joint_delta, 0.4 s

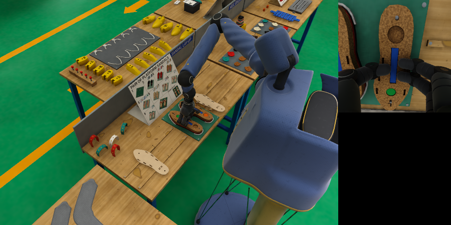R joints 88 44 -115 131 -71 -19 94, 508 -207 39, 1 -1 -100, 17 99 0, 12, tips 0 -19 159, 15 16 160, -15 16 160. Torso joints 771. Base. Camera 52 930 1484, 30 -59 -74, -89 -46 0

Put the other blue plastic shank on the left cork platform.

R511505506509491511505502t500500500i500501500m500501500 B500500500
